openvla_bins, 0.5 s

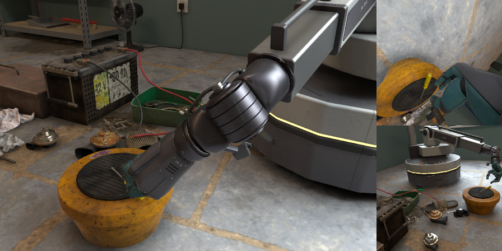R -88 85 563, -58 2 82, -46 82 -34, 24, tips 16 28 122, 23 67 123, 6 67 123, -8 31 78, -18 32 70. Camera 517, 3 -89 -45

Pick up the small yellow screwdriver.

127 135 130 77 140 180 66 128 128 128 128 128 128 128 128 128 128 128 128 128 128 128
